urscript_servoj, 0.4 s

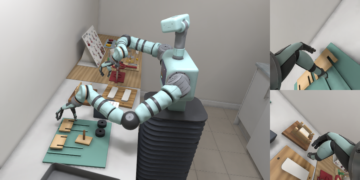R joints 88 48 -68 120 110 -134 148, 453 -101 1047, -6 -10 -99, 96 -26 -3, 24, tips 13 21 104, 18 57 106, 4 58 105. L joints 54 40 -37 82 58 -89 61, 627 231 918, 0 13 -99, -100 2 0, 81, tips 13 8 104, 18 -83 106, 3 -87 106. Torso joints 269. Base. Camera 376 1251 1710, -8 -87 -48, -99 2 13
servoj([1.5414, 0.8309, -1.1829, 2.0929, 1.9182, -2.3387, 2.5838]) # right
rq_move(179) # right
set_thumb([0.013, 0.021, 0.104]) # right
set_index([0.018, 0.057, 0.106]) # right
set_middle([0.004, 0.058, 0.105]) # right
servoj([0.9418, 0.6925, -0.6392, 1.4369, 1.0093, -1.5619, 1.0705]) # left
rq_move(0) # left
set_thumb([0.013, 0.008, 0.104]) # left
set_index([0.018, -0.083, 0.106]) # left
set_middle([0.003, -0.087, 0.106]) # left
set_torso([0.269])
set_base([0.000, 0.000, 0.0000])

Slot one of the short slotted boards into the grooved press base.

servoj([1.5401, 0.8321, -1.1823, 2.0935, 1.9172, -2.3381, 2.5824]) # right
rq_move(176) # right
set_thumb([0.013, 0.020, 0.104]) # right
servoj([0.9335, 0.6877, -0.6441, 1.4291, 0.9943, -1.5436, 1.0653]) # left
rq_move(31) # left
set_thumb([0.013, 0.002, 0.104]) # left
set_index([0.018, -0.082, 0.105]) # left
set_middle([0.003, -0.083, 0.105]) # left
